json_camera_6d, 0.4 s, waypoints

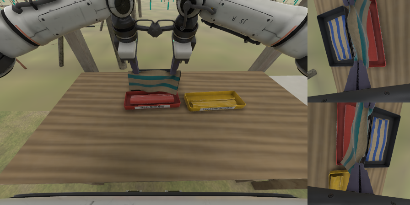R 89 -146 473, 0 36 93, 0 -93 36, 2. L -82 -147 474, 0 36 93, -1 93 -36, 2. Base. Head 0 49. Camera 471, 0 -66 -75
{"right": {"position": [0.089, -0.146, 0.473], "rotation": [-1.000, -0.001, -0.001, 0.000, -0.933, 0.361], "gripper": 0.002}, "left": {"position": [-0.082, -0.147, 0.474], "rotation": [1.000, 0.005, -0.007, -0.007, 0.933, -0.359], "gripper": 0.002}, "base": [0.000, 0.000, 0.000], "head": [0.000, 0.851]}

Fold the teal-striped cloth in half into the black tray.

{"right": {"position": [0.088, -0.183, 0.506], "rotation": [-1.000, 0.006, -0.007, -0.007, -0.960, 0.279], "gripper": 0.000}, "left": {"position": [-0.083, -0.182, 0.505], "rotation": [1.000, -0.004, 0.001, 0.004, 0.961, -0.277], "gripper": 0.003}, "base": [0.000, 0.000, 0.000], "head": [0.002, 0.851]}
